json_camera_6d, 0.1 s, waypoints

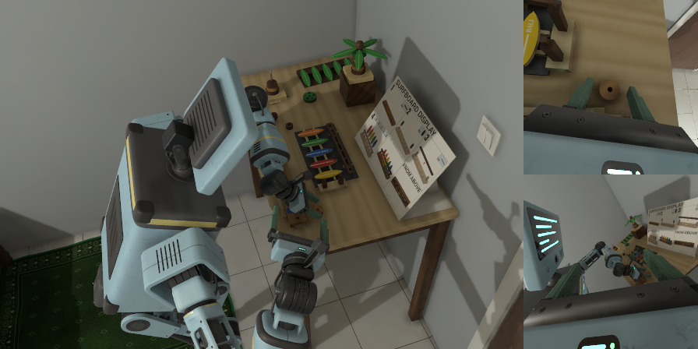R 89 104 1167, 9 -70 71, 95 27 15, 110. L 189 114 1696, 72 42 55, 7 74 -66, 61. Base. Camera 1379, -10 -66 -74
{"right": {"position": [0.089, 0.104, 1.167], "rotation": [0.301, -0.659, -0.689, 0.950, 0.273, 0.155], "gripper": 0.110}, "left": {"position": [0.189, 0.114, 1.696], "rotation": [0.688, -0.518, -0.509, 0.069, 0.745, -0.664], "gripper": 0.061}, "base": [0.000, 0.000, 0.000]}

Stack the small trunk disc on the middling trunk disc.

{"right": {"position": [0.090, 0.103, 1.168], "rotation": [0.303, -0.660, -0.688, 0.949, 0.274, 0.156], "gripper": 0.110}, "left": {"position": [0.193, 0.119, 1.703], "rotation": [0.686, -0.523, -0.505, 0.077, 0.743, -0.665], "gripper": 0.061}, "base": [0.000, 0.000, -0.001]}
